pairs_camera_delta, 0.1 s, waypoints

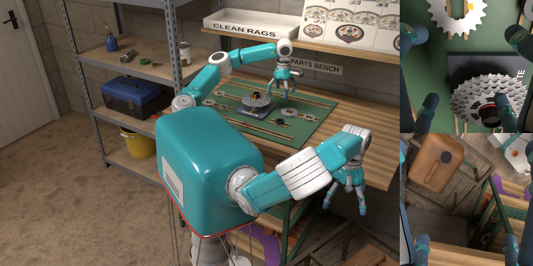R 438 193 1145, 7 83 55, -44 -47 77, 126, tips 0 -73 123, 72 0 123, 0 72 123, -72 0 123. L 383 -195 1770, 6 83 55, 15 54 -83, 93, tips 0 53 123, 53 0 123, 0 -53 123, -54 0 123. Base. Camera 1824, -7 -83 -55

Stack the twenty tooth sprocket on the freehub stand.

R: position x=+0 y=+0 z=+1 index index_x=+0 index_y=+0 index_z=+0 ring ring_x=+0 ring_y=+0 ring_z=+0 | L: position x=+34 y=+33 z=+11 rotation rx=-0.1 ry=-0.3 rz=+0.4 grip=+1 thumb thumb_x=+0 thumb_y=-1 thumb_z=+0 index index_x=+1 index_y=+0 index_z=+0 middle middle_x=+0 middle_y=-1 middle_z=+0 ring ring_x=+0 ring_y=+0 ring_z=+0 | base forward=+0 left=+0 turn_left=+0.0
